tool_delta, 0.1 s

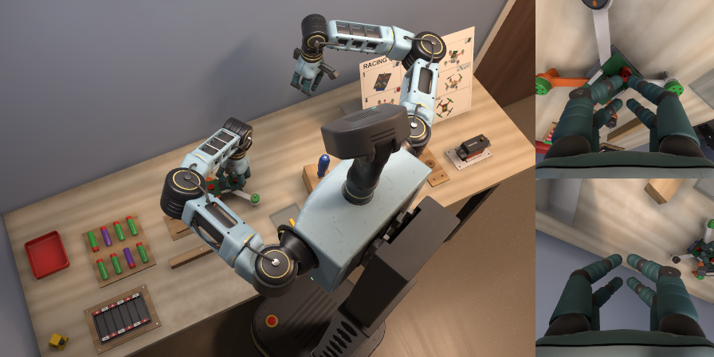R 150 1207 967, 0 100 0, -61 0 -79, 5, tips 19 -11 131, 19 10 131, -19 10 131, -19 -11 131. L -64 1405 755, -7 98 -16, 91 0 -41, 4, tips 19 10 131, 19 -10 131, -19 -11 131, -19 10 131. Base. Camera 1477, 3 88 48, 100 -3 0

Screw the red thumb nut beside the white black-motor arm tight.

R500500500500500500501t500500500i500500500m500500501r500500501 L500500500500500500511t500506500i500494500m500494500r500506500 B500500500
